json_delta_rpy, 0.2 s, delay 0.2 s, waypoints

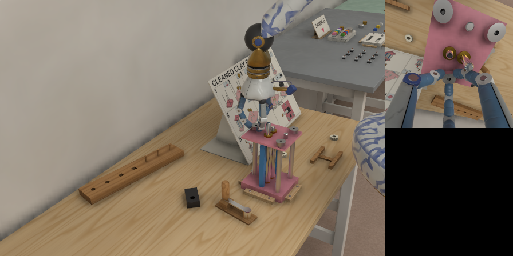R 371 322 197, 0 0 -100, -28 96 0, 21, tips 0 -17 145, 16 9 145, -17 10 145. Base. Camera -532 914 785, 80 -35 -48, -42 -91 -5

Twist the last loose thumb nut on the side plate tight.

{"arm": {"position": {"x": -0.3, "y": 0.4, "z": 0.1}, "rotation": {"roll": -0.2, "pitch": 0.3, "yaw": -52.0}, "grip": 0.04, "thumb": {"thumb_x": 0.0, "thumb_y": 10.4, "thumb_z": -5.2}, "index": {"index_x": -13.4, "index_y": -7.0, "index_z": -7.5}, "middle": {"middle_x": 14.2, "middle_y": -8.3, "middle_z": -7.5}}, "base": {"forward": -0.1, "left": 0.1, "turn_left": 0.0}}
